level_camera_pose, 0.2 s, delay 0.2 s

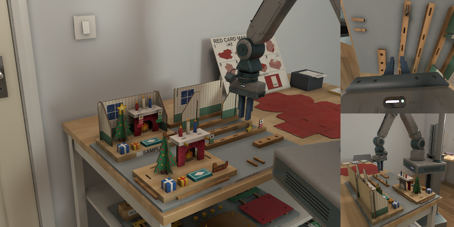R 252 448 1150, 0 100 -1, -70 0 72, 16. Camera 549, 0 36 93, 100 -1 0
R563612537500600499430500572016

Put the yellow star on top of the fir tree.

R568615546500600500443500582016
